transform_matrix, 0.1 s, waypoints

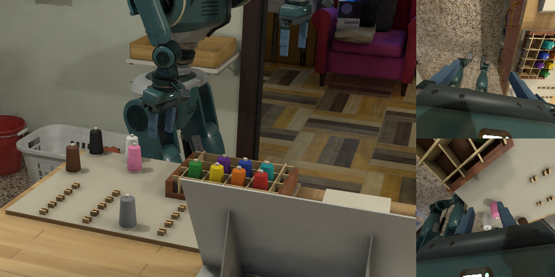R 211 -428 142, -11 4 -99, -15 -99 -2, 50. L 410 -75 323, 0 0 -100, 0 -100 0, 110. Base. Camera 1154 -1819 772, -47 81 -36, 86 51 3
right matrix: 0.983 -0.150 -0.109 0.211 -0.147 -0.988 0.040 -0.428 -0.114 -0.023 -0.993 0.142; gripper: 0.050
left matrix: 1.000 0.002 -0.001 0.410 0.002 -1.000 -0.001 -0.075 -0.001 0.001 -1.000 0.323; gripper: 0.110
base: 0.000 0.000 0.000

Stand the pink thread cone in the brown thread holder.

right matrix: 0.970 -0.202 -0.135 0.182 -0.198 -0.979 0.043 -0.433 -0.141 -0.015 -0.990 0.138
left matrix: 1.000 0.002 0.000 0.410 0.002 -1.000 0.000 -0.075 0.000 0.000 -1.000 0.323
